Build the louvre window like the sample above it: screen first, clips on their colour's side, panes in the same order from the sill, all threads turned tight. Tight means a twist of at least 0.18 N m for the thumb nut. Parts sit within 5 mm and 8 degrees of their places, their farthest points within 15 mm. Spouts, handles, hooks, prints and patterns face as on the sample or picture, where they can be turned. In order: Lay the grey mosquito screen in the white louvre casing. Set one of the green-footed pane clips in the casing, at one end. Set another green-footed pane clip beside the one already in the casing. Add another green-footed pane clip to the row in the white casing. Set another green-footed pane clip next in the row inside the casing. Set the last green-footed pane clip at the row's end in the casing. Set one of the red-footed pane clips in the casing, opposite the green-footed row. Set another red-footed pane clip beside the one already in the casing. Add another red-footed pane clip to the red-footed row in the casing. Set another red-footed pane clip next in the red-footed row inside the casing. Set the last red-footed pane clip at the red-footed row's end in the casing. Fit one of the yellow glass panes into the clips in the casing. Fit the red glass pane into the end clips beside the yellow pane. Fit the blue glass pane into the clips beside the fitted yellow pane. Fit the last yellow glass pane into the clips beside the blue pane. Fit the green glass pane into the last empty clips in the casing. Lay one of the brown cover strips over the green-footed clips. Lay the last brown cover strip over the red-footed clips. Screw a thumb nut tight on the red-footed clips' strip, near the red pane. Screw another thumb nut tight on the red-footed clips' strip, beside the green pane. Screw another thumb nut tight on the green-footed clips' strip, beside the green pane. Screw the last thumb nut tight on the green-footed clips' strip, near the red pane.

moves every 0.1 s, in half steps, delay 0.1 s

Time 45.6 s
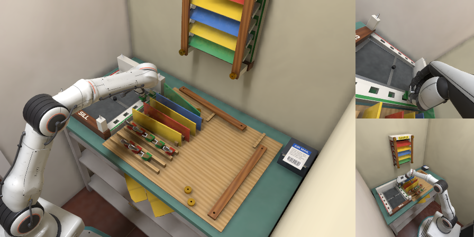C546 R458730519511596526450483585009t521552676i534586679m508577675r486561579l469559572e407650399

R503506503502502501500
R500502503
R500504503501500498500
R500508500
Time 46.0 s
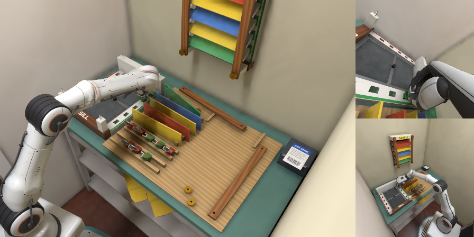C546 R459732520511596526452482586009t521551676i534585678m508577675r486561579l469559572e408651400

R498512496
R498516496
R500518497
R500514497
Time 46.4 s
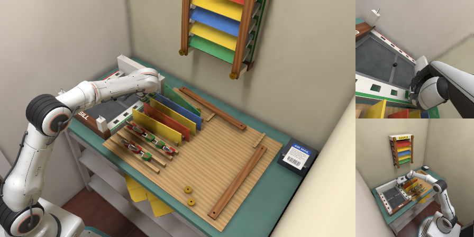C546 R459735519511596526451482586009t521551676i534585678m508577675r486561579l469559572e409651400

hold
hold
R498498499
hold
hold
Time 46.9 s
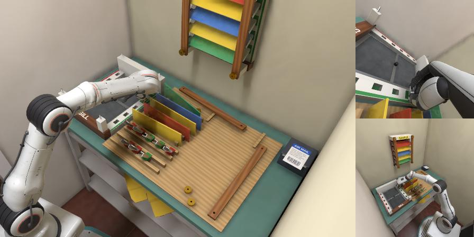C546 R459736519511596526451482586009t521551676i534585678m508577675r486561579l469559572e409651401

Rt502506498i499494498
Rt500501500i500499500
Rt500499500i500501500m500501500
Rt500498500i500501500m500502500
Rt500498500i500502500m500503500
Rt501497500i500503500m500504500
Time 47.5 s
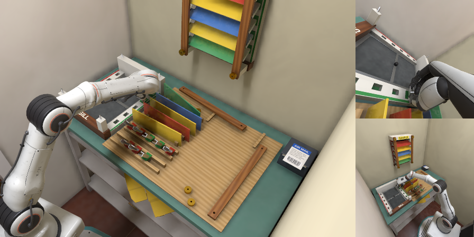C546 R459736519511596526451482586013t521549676i535587678m508578675r486561579l469559572e409651401

Rt501494500i499505499m500509501r500498505l501498504
Rm500509502
Ri499501500r500498510l501498508
Ri500499500m500503501r500498507l501499506
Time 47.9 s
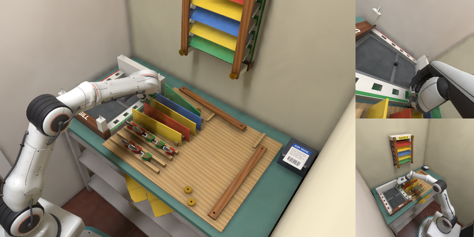C546 R459736519511596526451482586025t521543676i534592678m508588677r486559584l469557576e409651401

Ri500498500r500500505l500500504
Rm501501500r500500503l500500502
Rr500500503l500500503
hold
Rr500499502
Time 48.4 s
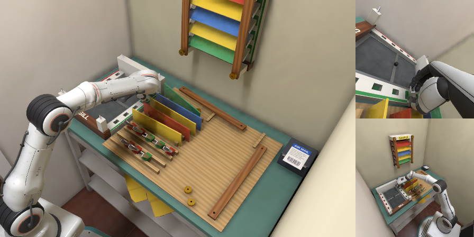C546 R459736519511596526451482586026t521543676i534590678m509590677r486558592l469556583e409651401

R498488499l501499501
R498468499
R501452496
R503446490
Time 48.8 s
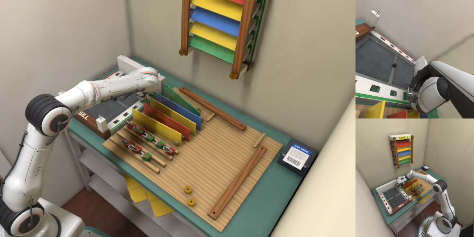C546 R459731519511596526451482586026t521543676i534590678m509590677r486557594l470555585e408650400

R507450475m500501500
R513460452497500500500
R521476430
R525490412496502499500
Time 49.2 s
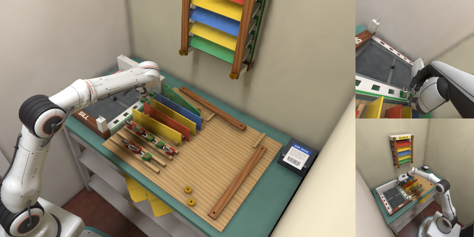C546 R461723512512596526451483586027t521543676i534590678m509590677r486557594l470555585e407648396

R528500405
R528502402496500499500
R530504403496500499500
R528502402494500498500
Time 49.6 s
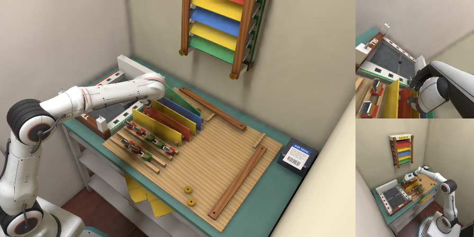C546 R468723491513596524452485586027t521543676i534590678m509590677r486557594l470555585e404643386

R529502397493500499500
R529498400
R530496403496502499500
R530494403494502498500
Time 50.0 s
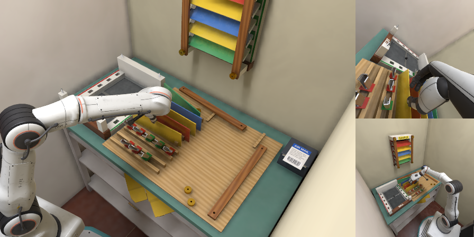C546 R476722467515596522452487587027t521543676i534590678m509591677r486557594l470555585e401639376

R525494412493500499500
R521498430
R516506449
R509518466
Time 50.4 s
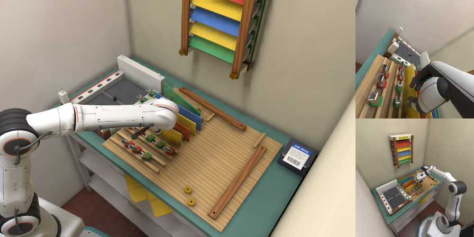C546 R481722453515597520452489587027t521543676i534590678m509591677r486557594l470555585e400638372

R504524480
R501522493
R498512499
R498504499498500499500
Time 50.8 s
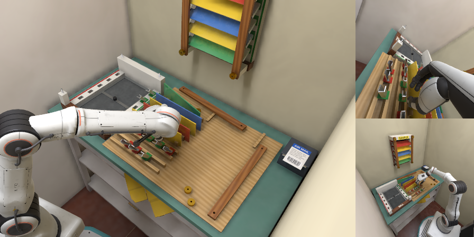C546 R482727449515597519452490587027t521543676i534590678m509591677r486557594l470555585e401639372

hold
hold
hold
R499512502
R499526504500502500500
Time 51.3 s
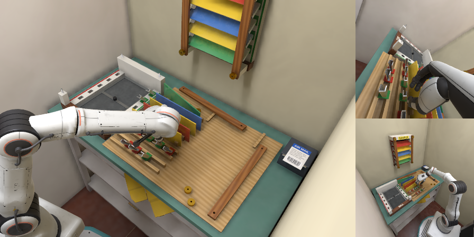C546 R482727449515597519452490587027t521543676i534590678m509591677r486557594l470555585e401639372

R499534504
R499532502
R498526499
R498518499t500502500i500498500m500498500
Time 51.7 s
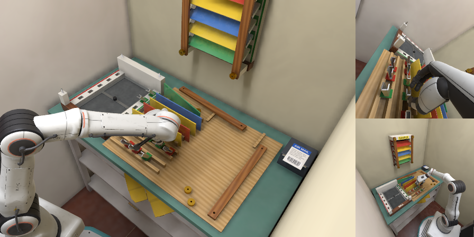C546 R482734450515597519453491588027t521543676i534590678m509591677r486557594l470555585e403640373

R500508497t500508500i500493500m500493500
R501502496t500502500i500498500m499500500
Rt500505499i500499500m499499500r500500499l500500499
Rt501509498i499496499m499497499r500500496l501500496
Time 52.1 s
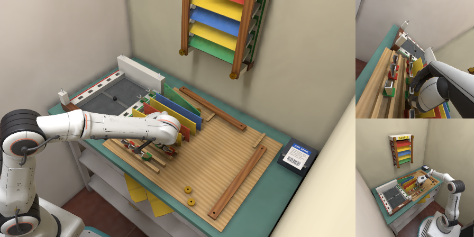C546 R482736449515597519453490588019t521547677i534587678m509587677r486557594l470555585e404640373

Rt501514496i499493498m500493498
Rm500494498r500500496l501501496
R498496499t501511497i499491498m500496499r500500496l501501496
R498478499t502509497i498491497r500500496
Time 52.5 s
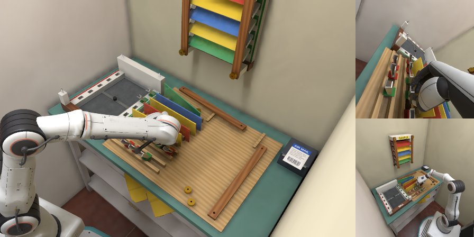C546 R482736449515597519453490588011t521552675i534587678m509582676r486557589l470556581e404640373

R497456500i498490497r500501496l500501497
R495436506t502509498i498489497m500499500r499501496l500501497
R491426514r499501496l500501497
R482418532502498501500
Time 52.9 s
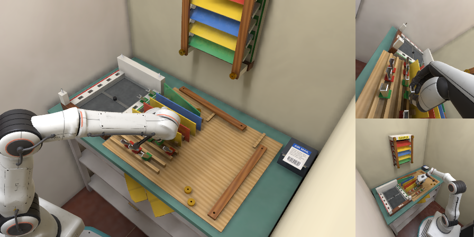C546 R482726450516597519453490588010t520552675i534586678m508580675r486557584l470557576e400638372

R470418550t503512497m500498500r500501497l500501497
R459432567503498500500
R451446579504498501500i498488497r500502498l500501498
R449466585504498501500
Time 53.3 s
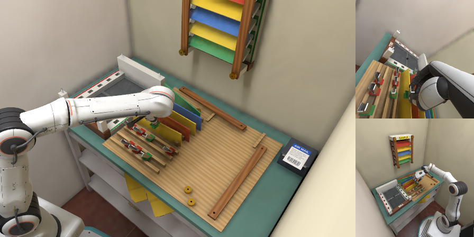C546 R474710463515597520452489587009t520553676i534587679m508578675r486558580l469559573e396638373

R447482591504498501500
R446502592504498501500i497487496m500499500r499502499
R447516591504498501500
R448530589507498501500
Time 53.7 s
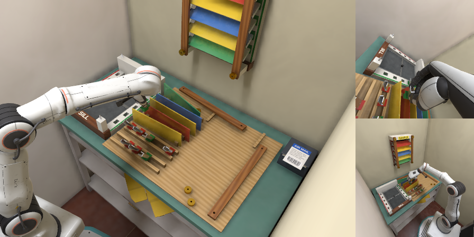C546 R464707480514597521451488586008t520553676i534586679m508577675r486560579l469559572e395638377

R451542586507498501500
R454556576
R461562564506498499500t504512497
R472562544
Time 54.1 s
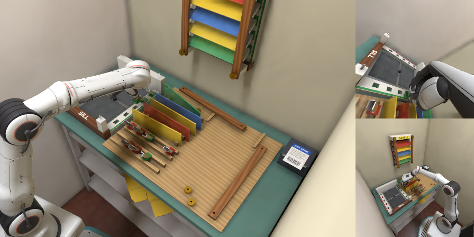C546 R453716499513596523450486585008t520552676i534586679m508577675r486561579l469559572e397640384

R485556524
R492540509
R499526502
R501512498
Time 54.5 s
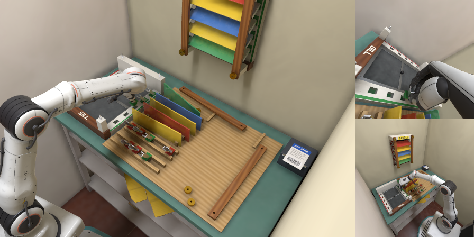C546 R448727506513596525449485585008t521552676i534586679m508577675r486561579l469559572e398642388

hold
hold
hold
R500498497
hold
